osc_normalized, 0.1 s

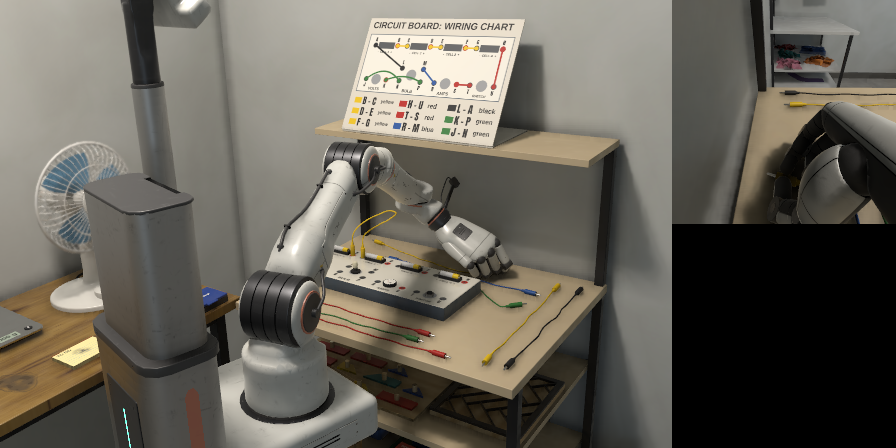R 824 172 749, 54 -4 -84, -5 -100 1, 0, tips 25 52 154, 26 78 156, 9 62 91, -14 59 82, -31 59 74. Camera -537 -967 1519, 56 75 -34, 79 -61 -5

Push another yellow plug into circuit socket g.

[-0.005, -0.018, 0.001, -0.003, 0.024, 0.129, 0.99, 0.000, 0.000, 0.000, 0.000, 0.000, 0.000, 0.000, 0.000, 0.000, 0.000, 0.000, 0.000, 0.000, 0.000, 0.000]
